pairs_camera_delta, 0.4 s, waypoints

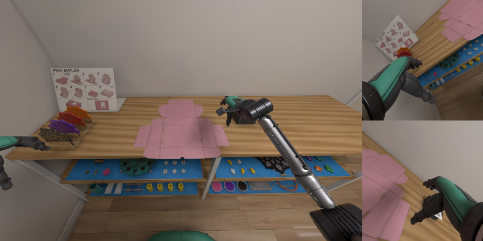R 216 -37 589, 3 45 89, -6 -89 45, 96, tips 15 -12 123, 21 106 124, 4 106 125, -13 107 122, -28 104 102. L -453 129 357, 0 74 67, 0 67 -74, 96, tips 15 12 123, 21 -106 124, 4 -106 125, -13 -107 122, -28 -104 102. Base. Head 0 37. Camera 546, 0 -74 -67

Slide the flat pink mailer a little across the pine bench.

R: position x=+3 y=+12 z=-1 rotation rx=-3.6 ry=-0.4 rz=+2.7 thumb thumb_x=+0 thumb_y=+0 thumb_z=+0 index index_x=+0 index_y=+0 index_z=+0 middle middle_x=+0 middle_y=+0 middle_z=+0 ring ring_x=+0 ring_y=+0 ring_z=+0 little little_x=+0 little_y=+0 little_z=+0 | L: position x=+0 y=+0 z=+0 | head pan=+0.1 tilt=+0.0
